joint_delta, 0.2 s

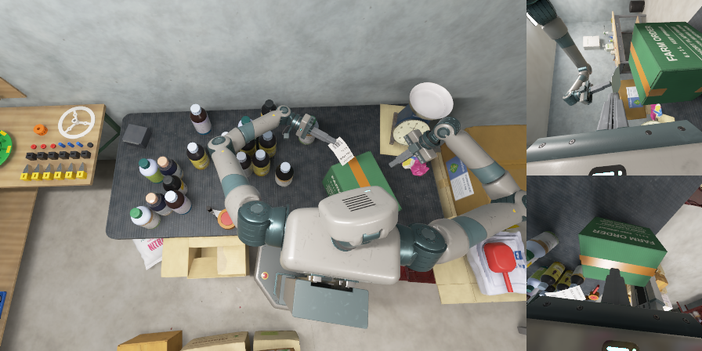R joints 57 63 -58 116 101 -90 -72, 461 -292 1136, -22 35 -91, -85 -52 0, 0. L joints 53 32 -74 82 -31 63 -3, 536 -28 1128, -36 -93 -8, -5 11 -99, 0. Torso joints 925. Base. Camera -56 182 2279, 32 6 -95, 15 -99 -2

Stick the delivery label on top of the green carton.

R466476485574453553598500 L499418474467472559459499 B500500500
